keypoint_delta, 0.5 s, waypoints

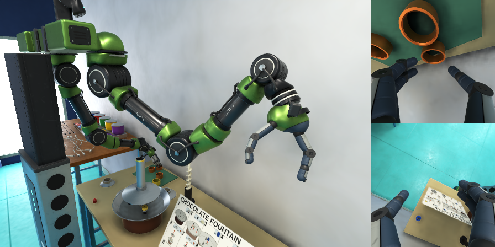R 207 216 421, -31 85 -42, -93 -19 32, 97, tips 0 -58 146, 12 56 147, -12 56 147. L -196 747 1470, 54 84 9, -16 0 99, 60, tips 0 39 145, 12 -38 147, -12 -38 146. Base. Camera 810, 1 28 96, 100 -2 0

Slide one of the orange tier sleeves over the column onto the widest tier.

R500500499504501501496499504t500499500i500501500m500501500 L500532500502499496500499505t500499500i500500500m500501500 B500500500
